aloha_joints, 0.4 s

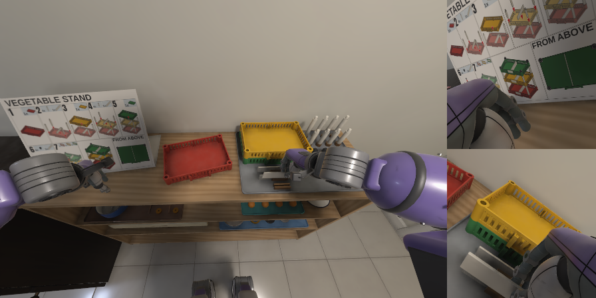R joints 38 74 -52 138 27 -68 70, 358 -241 84, 0 1 -100, 100 -3 0, 0, tips 15 40 124, 24 54 125, 6 54 125, -10 41 58. L joints 51 83 -64 135 31 -81 101, 350 352 99, 0 0 -100, -76 -65 0, 27, tips 15 -26 124, 24 -68 125, 6 -67 125, -10 -41 66. Torso joints 518. Base. Head -4 50. Camera 105 -6 530, 64 -5 -76, -7 -100 0
[0.897, 1.456, -1.117, 2.354, 0.540, -1.417, 1.758, 0.28, 0.015, -0.026, 0.124, 0.024, -0.068, 0.125, 0.006, -0.067, 0.125, -0.010, -0.041, 0.066, 0.656, 1.288, -0.904, 2.401, 0.463, -1.191, 1.219, 0.00, 0.015, 0.040, 0.124, 0.024, 0.054, 0.125, 0.006, 0.054, 0.125, -0.010, 0.041, 0.058, 0.518, 0.000, 0.000, 0.000, -0.072, 0.870]

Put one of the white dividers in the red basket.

[0.897, 1.457, -1.117, 2.354, 0.540, -1.417, 1.758, 0.28, 0.015, -0.025, 0.124, 0.024, -0.067, 0.126, 0.006, -0.067, 0.125, -0.010, -0.040, 0.066, 0.802, 1.220, -0.852, 2.339, 0.693, -1.109, 0.944, 0.00, 0.017, 0.059, 0.116, 0.022, 0.046, 0.121, 0.005, 0.044, 0.120, -0.010, 0.042, 0.056, 0.518, 0.000, 0.000, 0.000, -0.071, 0.870]
